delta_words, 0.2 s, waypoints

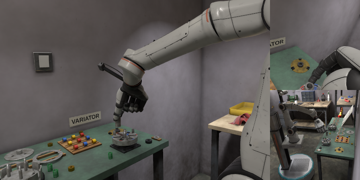R -70 221 801, -36 92 18, 32 -6 94, 3, tips 32 53 178, 31 93 179, 9 62 105, -14 56 94, -30 54 88. Camera 370, 0 14 99, 100 3 0

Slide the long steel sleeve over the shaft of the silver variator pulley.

R right 22 down 8 away 17 tipaway 1 ccw 1 close 3t501509498i499493498m500499501r500500500l501500500
